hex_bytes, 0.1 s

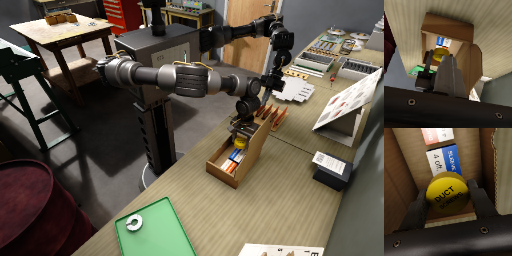R 213 674 653, 0 100 0, -79 0 62, 55. L 330 558 798, -35 82 -46, 80 0 -61, 0. Base. Camera 776, -1 66 75, 100 1 0

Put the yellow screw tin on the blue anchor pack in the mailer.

80380189D800800800898800800800800800800FFF800800800
